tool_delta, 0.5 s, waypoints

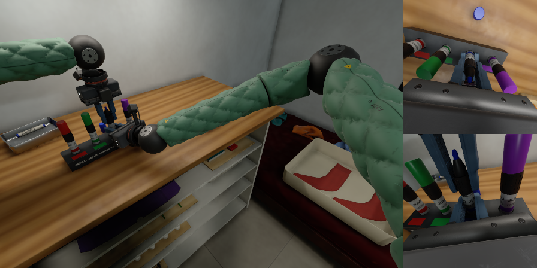R -315 380 546, -84 17 52, 52 0 85, 20. L -313 336 545, 0 100 0, 68 0 74, 24. Base. Camera 437, 0 59 80, 100 0 0

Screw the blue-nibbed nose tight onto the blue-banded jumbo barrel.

R500500500500500500480 L499500500500500624476 B500500500
